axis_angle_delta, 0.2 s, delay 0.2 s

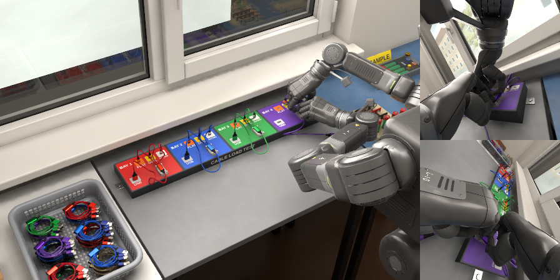R 592 -78 42, 10 0 -99, 10 99 1, 0, tips 17 41 104, 20 50 106, 7 45 62, -10 44 55, -22 42 51. L 561 -80 53, 68 15 -71, -61 -42 -67, 0, tips 21 -44 80, 17 -48 125, 6 -43 75, -10 -40 66, -22 -39 59. Base. Camera -462 888 1160, 64 -38 -67, -51 -86 0

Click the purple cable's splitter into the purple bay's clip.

right position: 0.0 0.0 -0.5; rotation: -0.64 0.76 0.14 0.2; thumb: 0.6 2.4 -1.9; index: 0.6 -2.2 -2.0; middle: 0.0 -0.1 -0.1; ring: 0.0 0.0 0.0; little: 0.0 0.0 0.0
left position: 0.1 0.0 -0.2; rotation: 0.25 0.96 -0.11 0.2; thumb: 0.0 0.0 0.0; index: 0.0 0.2 -0.1; middle: 0.0 0.0 0.0; ring: 0.0 0.0 0.0; little: 0.0 -0.1 0.0
base: 0.0 0.0 0.0
